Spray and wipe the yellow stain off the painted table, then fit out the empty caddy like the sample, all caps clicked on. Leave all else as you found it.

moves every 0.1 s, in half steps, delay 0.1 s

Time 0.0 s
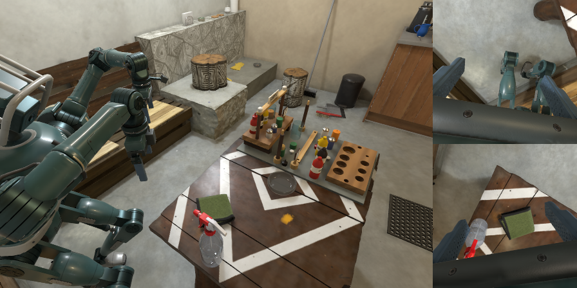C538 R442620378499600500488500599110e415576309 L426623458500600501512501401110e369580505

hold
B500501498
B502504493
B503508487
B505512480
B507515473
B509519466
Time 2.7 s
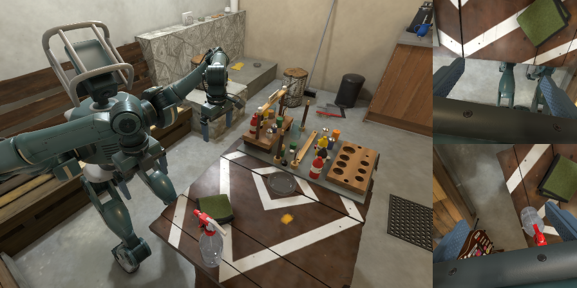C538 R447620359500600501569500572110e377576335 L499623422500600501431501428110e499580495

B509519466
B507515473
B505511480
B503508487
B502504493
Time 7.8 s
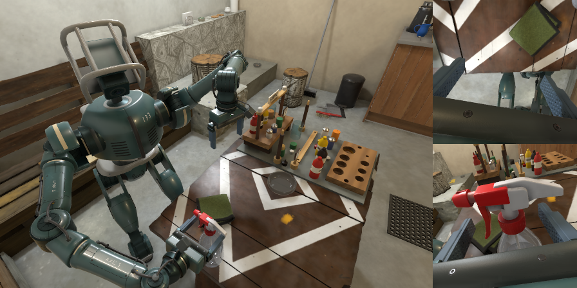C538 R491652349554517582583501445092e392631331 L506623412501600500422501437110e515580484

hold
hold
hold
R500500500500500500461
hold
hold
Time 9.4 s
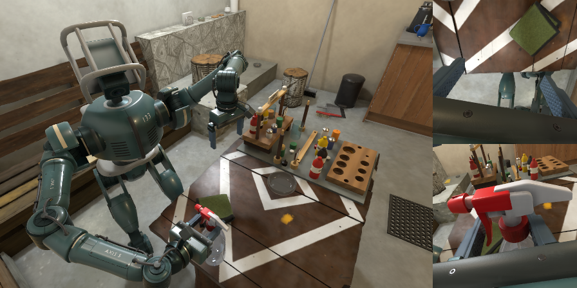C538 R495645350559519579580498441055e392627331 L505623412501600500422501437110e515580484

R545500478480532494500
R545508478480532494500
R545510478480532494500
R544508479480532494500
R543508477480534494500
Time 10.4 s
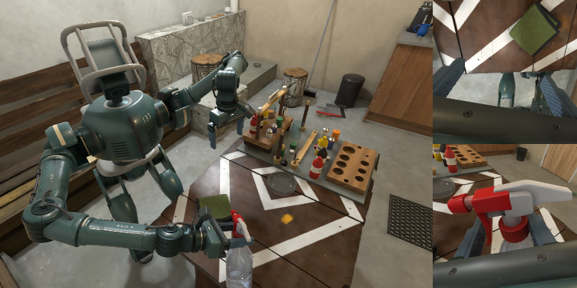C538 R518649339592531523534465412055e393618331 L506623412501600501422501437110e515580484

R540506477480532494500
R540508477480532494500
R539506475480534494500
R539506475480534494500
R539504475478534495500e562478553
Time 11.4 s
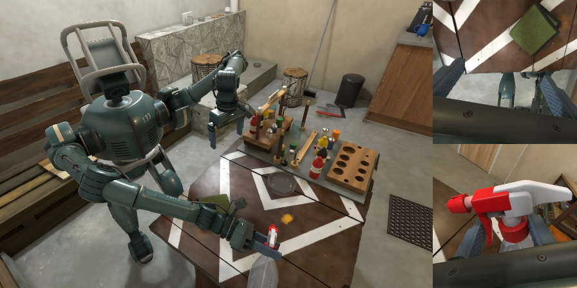C538 R539653327589518459480435426054e420610352 L506623412501600500422501437110e515580484

R520502487486520497500e530542533
R512500492490514499500
hold
hold
R499498498497500499500
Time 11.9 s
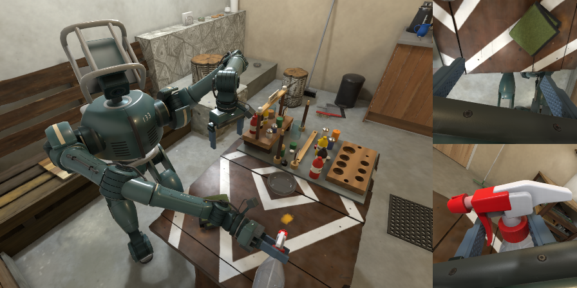C538 R543654324583513446470430435054e427618360 L506623412501600500422501437110e515580484

R499498498
hold
hold
R500498500498500501490
R500498500497500502490
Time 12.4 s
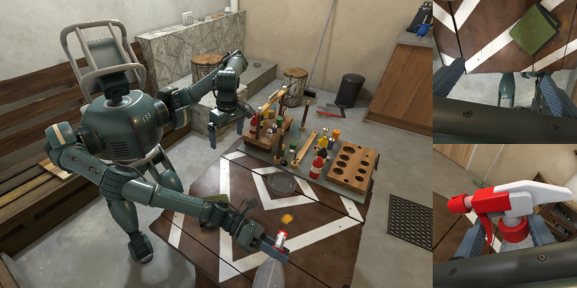C538 R543654324583513446469430435054e427619360 L506623412500600500422501437110e515580484

R498498501497500502490
R498498501498500501490
R500498500498500501490
R500498500498500501490
R500498500497500499490
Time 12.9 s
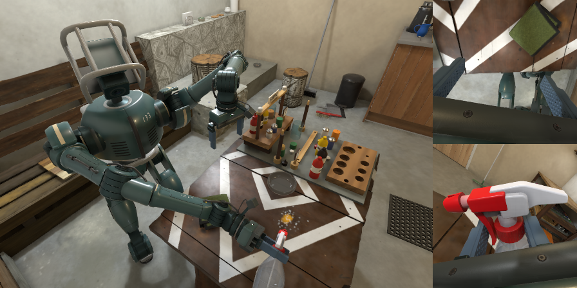C538 R543654324583513446470430436044e427619360 L506623412500600500422501437110e515580484

R500498500497500499490
hold
hold
hold
R489498505505490504510e480486472
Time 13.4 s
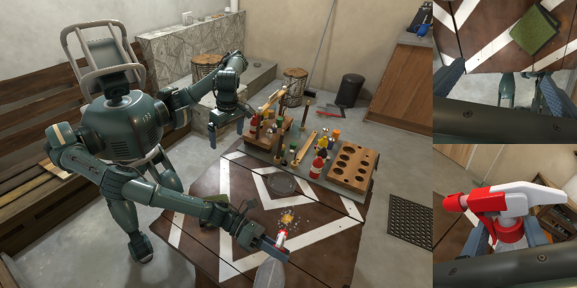C538 R543654324583513446469430436044e427619360 L506623412500600500422501437110e515580484

R477496512512480504500e458476446
R466490514517474504500e447470436
R465490523518470505496
R463490524518468505500
R463490524518466505500
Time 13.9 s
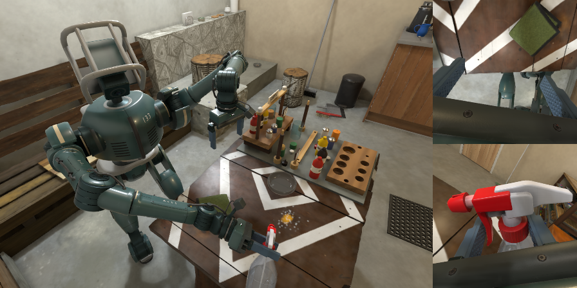C538 R536652328592522466486439422054e417613348 L506623412500600500422501437110e515580484

R462492522518466505500
R460490523516468506500
R460490526519468507500
R461488525519468507500
R460492523518468505500
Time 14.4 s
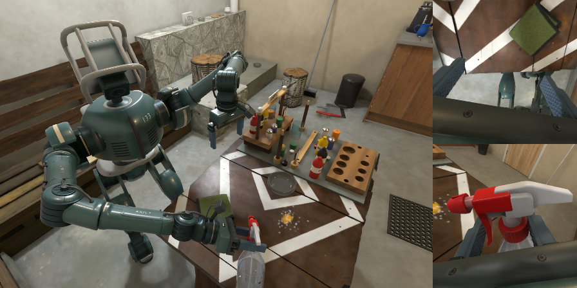C538 R526650334596529499513454412054e402612337 L506623412500600500422501437110e515580484

R460492523518468505500
R457490523518468505500
R457488523518468505500
R457488523518468505500
R457488523518466505500
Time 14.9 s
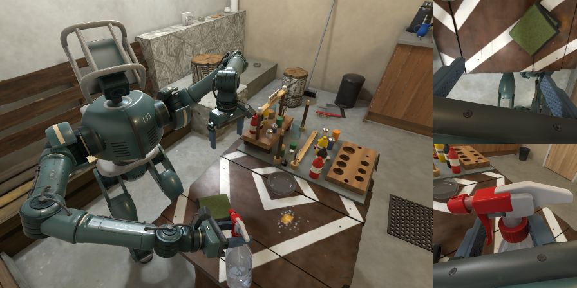C538 R515648340590531531541470414054e393615331 L506623412500600500422501437110e515580484

R457488523519466504500
R456488521519468504500
R455486522518468505500
R456486524518468505500
R456486524519468504500
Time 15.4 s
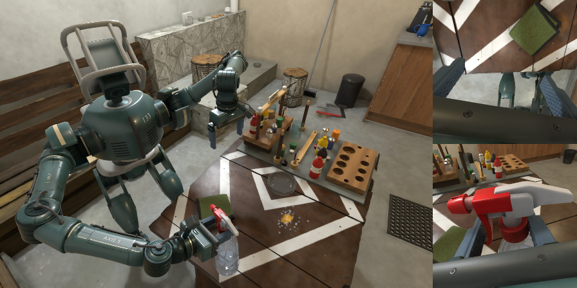C538 R503645346574526561566487426054e390618330 L506623412500600500422501437110e515580484

R455490522519468504500
R455498519518470505500
R461510518515474505500
R479528511508484502500
R492542505
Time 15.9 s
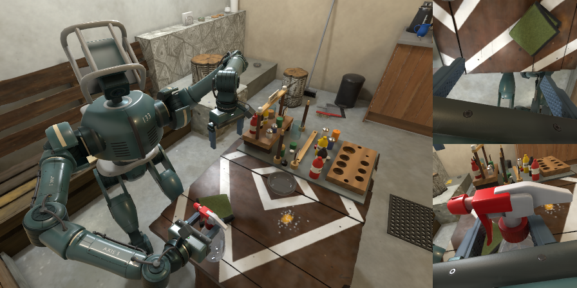C538 R493645351555518582583501444054e392622330 L506623412501600500422501437110e515580484

R498538501
R500528500500500500500
hold
R500504500
hold
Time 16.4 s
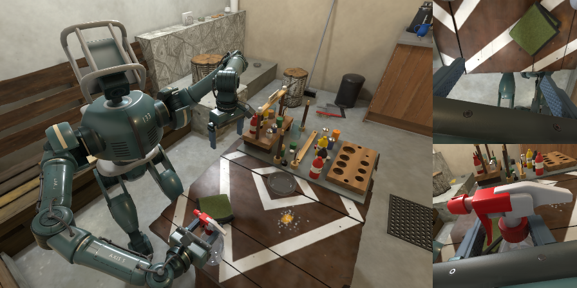C538 R492652351554517582584501445054e393628331 L506623412501600500422501437110e515580484

hold
R500500500500500500538 L500500500500500500460
hold
hold
hold
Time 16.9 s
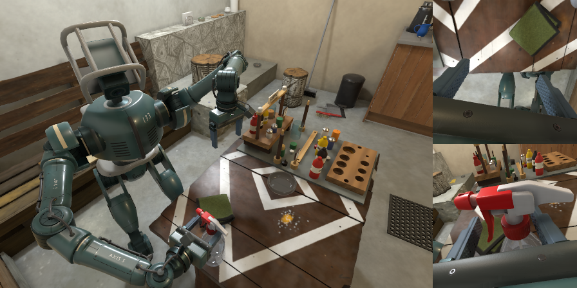C538 R492652351554517582584501445074e393628331 L505623412501600500422501437093e515580484

hold
hold
hold
hold
R498500497 L499504498
